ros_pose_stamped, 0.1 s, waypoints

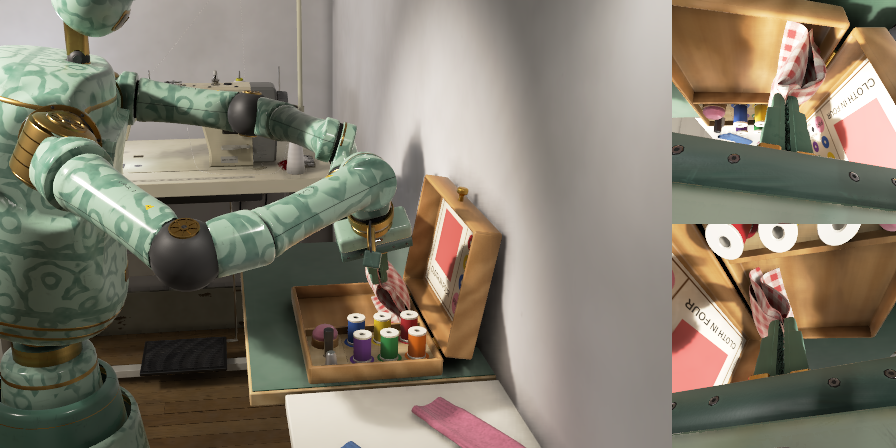R 581 -259 100, 18 43 -88, -98 1 -20, 4. L 584 -163 100, 20 -54 -82, 97 0 23, 2. Base. Camera 327 -1482 619, 14 93 -33, 99 -15 0
right_pose: {position: {x: 0.5811, y: -0.2589, z: 0.1002}, orientation: {x: -0.699, y: 0.673, z: 0.086, w: 0.226}}
right_gripper: {position: 0.0035}
left_pose: {position: {x: 0.5844, y: -0.1633, z: 0.0997}, orientation: {x: 0.696, y: 0.653, z: -0.118, w: 0.276}}
left_gripper: {position: 0.0018}
base: {forward: 0.0000, left: 0.0000, turn_left: 0.000}

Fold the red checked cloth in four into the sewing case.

right_pose: {position: {x: 0.5505, y: -0.2628, z: 0.0784}, orientation: {x: -0.700, y: 0.672, z: 0.087, w: 0.225}}
right_gripper: {position: 0.0060}
left_pose: {position: {x: 0.5533, y: -0.1668, z: 0.0784}, orientation: {x: 0.694, y: 0.656, z: -0.126, w: 0.268}}
left_gripper: {position: 0.0000}
base: {forward: 0.0003, left: 0.0002, turn_left: 0.000}
